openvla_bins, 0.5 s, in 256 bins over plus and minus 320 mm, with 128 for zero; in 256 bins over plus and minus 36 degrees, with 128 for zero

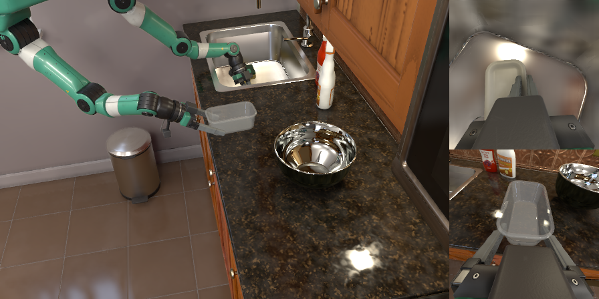R -21 -81 1431, 85 24 47, 24 62 -75, 77. L 128 -217 1941, 41 90 16, -77 44 -46, 11. Base. Camera 1864, -6 -76 -65

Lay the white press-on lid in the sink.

137 129 142 129 135 133 214 128 131 131 128 128 128 0 128 128 128
